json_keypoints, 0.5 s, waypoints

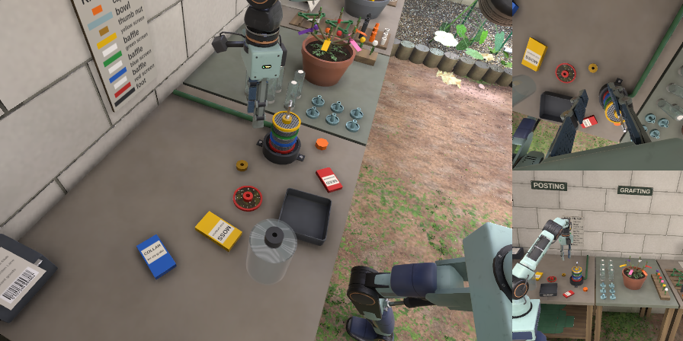R 600 -243 195, -1 0 -100, 52 -86 0, 45. Base. Camera 468 301 666, 13 -62 -78, -95 -30 8
{"arm": {"points": [601.1, -242.4, 314.7, 583.3, -214.9, 194.7, 616.9, -270.7, 194.7]}, "base": [0.0, 0.0, 0.000]}

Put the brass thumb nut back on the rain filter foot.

{"arm": {"points": [618.9, -220.5, 249.4, 593.0, -197.7, 129.5, 643.6, -243.5, 129.3]}, "base": [0.4, -0.6, 0.000]}
